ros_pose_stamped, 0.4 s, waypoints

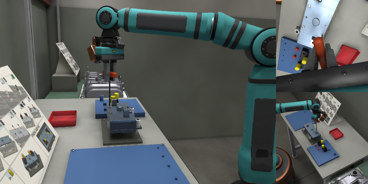R 621 -90 1091, 0 0 -100, 63 78 0, 17. Camera 450 753 1241, 7 -97 -23, -100 -8 3
pose: {position: {x: 0.6215, y: -0.0899, z: 1.0908}, orientation: {x: -0.332, y: -0.943, z: 0.000, w: 0.000}}
gripper: {position: 0.0173}

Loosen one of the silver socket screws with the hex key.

pose: {position: {x: 0.6221, y: -0.0894, z: 1.0913}, orientation: {x: -0.743, y: -0.670, z: 0.000, w: 0.001}}
gripper: {position: 0.0000}
